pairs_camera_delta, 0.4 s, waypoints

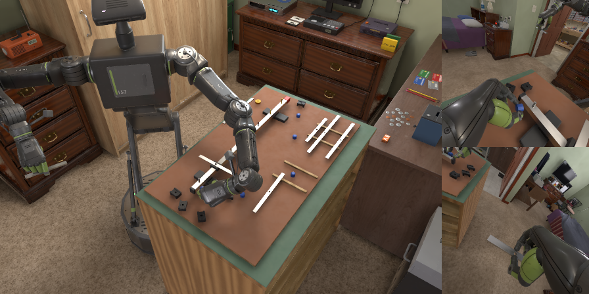R -620 87 1244, 3 71 70, 53 59 -62, 3, tips 17 33 106, 18 58 108, 6 45 63, -10 43 55, -22 42 51. L -63 157 1284, -33 9 94, 84 -43 34, 5, tips 15 -33 125, 16 -62 126, 6 -44 65, -10 -42 58, -22 -41 53. Base. Camera 1926, -3 -72 -70

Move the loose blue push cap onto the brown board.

R: position x=+1 y=-1 z=+0 grip=-3 thumb thumb_x=-1 thumb_y=+3 thumb_z=-3 index index_x=+1 index_y=-6 index_z=-3 middle middle_x=+0 middle_y=+0 middle_z=+1 ring ring_x=+0 ring_y=+0 ring_z=+0 little little_x=+0 little_y=+0 little_z=+0 | L: position x=+12 y=-9 z=-31 rotation rx=-13.5 ry=+1.4 rz=-15.4 grip=-5 thumb thumb_x=+0 thumb_y=-5 thumb_z=-1 index index_x=+1 index_y=+6 index_z=-1 middle middle_x=+0 middle_y=+0 middle_z=+1 ring ring_x=+0 ring_y=+0 ring_z=+1 little little_x=+0 little_y=+1 little_z=+1 | base forward=+0 left=+0 turn_left=+0.0
